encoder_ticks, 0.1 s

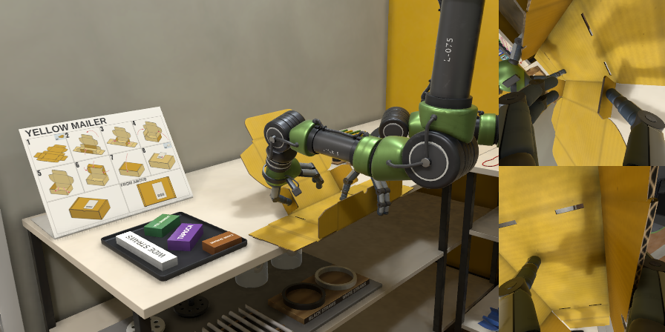R joints -26 -9 100 -17 -53 -141, 442 -54 816, 1 14 -99, -100 8 0, 121, tips 0 -72 145, 12 66 148, -12 66 148. L joints 4 -4 100 13 -71 -117, 503 126 884, 12 -74 -66, 57 60 -57, 71, tips 0 45 145, 12 -43 147, -12 -43 147. Torso joints 703. Base. Camera -307 1022 1306, 72 -64 -28, -67 -74 -5
1755,1948,3183,1859,1440,438,121,0,-72,145,12,66,148,-12,66,148,2099,2008,3190,2199,1246,720,71,0,45,145,12,-43,147,-12,-43,147,703,0,0,2048

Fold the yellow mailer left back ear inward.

1765,1964,3156,1887,1424,418,106,0,-65,147,12,64,148,-12,65,148,2005,2032,3177,2129,1191,901,70,0,44,145,12,-43,147,-12,-43,147,702,0,0,2048
